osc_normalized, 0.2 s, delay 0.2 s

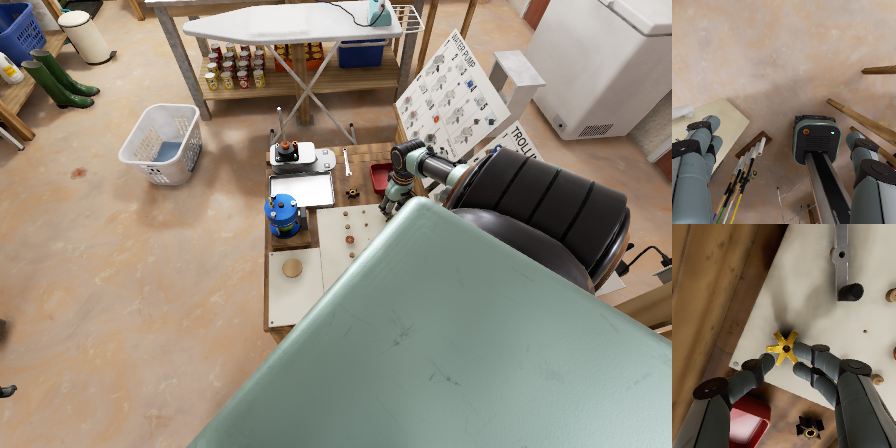R 327 -608 875, 0 1 -100, 23 97 1, 18, tips 0 -18 146, 12 17 147, -12 17 147. L 551 335 1086, 0 0 -100, 0 -100 0, 126, tips 0 75 145, 12 -74 147, -12 -74 147. Base. Head -50 57. Camera 98 -56 1674, 35 -42 -84, -76 -64 0

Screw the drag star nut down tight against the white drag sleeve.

[0.000, 0.000, 0.000, 0.000, 0.000, 0.000, 0.71, 0.000, 0.000, 0.000, 0.000, 0.000, 0.000, 0.000, 0.000, 0.000, 0.000, 0.000, 0.000, 0.000, 0.000, 0.000, -1.00, 0.000, 0.000, 0.000, 0.000, 0.000, 0.000, 0.000, 0.000, 0.000, 0.000, 0.000, 0.000, 0.000, 0.000]
